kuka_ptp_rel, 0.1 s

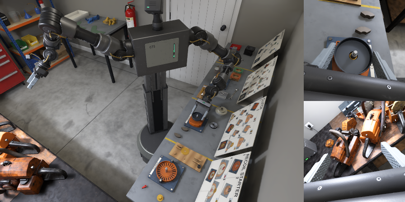R joints -16 136 -117 118 71 -26 -20, 105 -813 468, 42 -75 -51, -91 -33 -26, 110. L joints 4 56 -52 121 -18 -20 -142, 354 189 75, 41 -65 -65, -85 -53 0, 78. Torso joints 922. Base. Camera 1098 -299 1100, -69 15 -71, 27 96 -6

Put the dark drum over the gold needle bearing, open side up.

L: PTP_REL {A1 -0.08, A2 -0.12, A3 -0.03, A4 -0.26, A5 0.10, A6 0.14, A7 -0.21}
L: GRIP(68.1)
